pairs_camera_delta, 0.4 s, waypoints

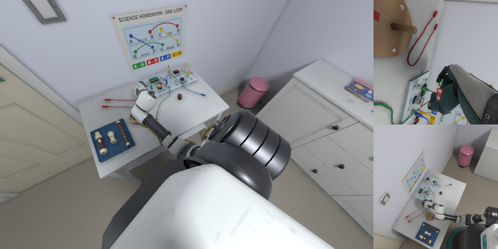R -232 -203 736, 22 -43 88, -95 -29 10, 16, tips 17 25 106, 17 69 108, 6 43 74, -10 40 66, -21 39 59. Base. Head -52 57. Camera 639, 7 -50 -86

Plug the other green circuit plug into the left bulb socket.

position x=+17 y=+47 z=-15 rotation rx=-26.8 ry=-6.1 rz=-5.5 grip=-1 thumb thumb_x=+0 thumb_y=+0 thumb_z=+0 index index_x=+0 index_y=+0 index_z=+0 middle middle_x=+0 middle_y=+0 middle_z=+0 ring ring_x=+0 ring_y=+0 ring_z=-1 little little_x=+1 little_y=+0 little_z=+0 | base forward=+0 left=+0 turn_left=+0.0 | head pan=+0.2 tilt=+0.0
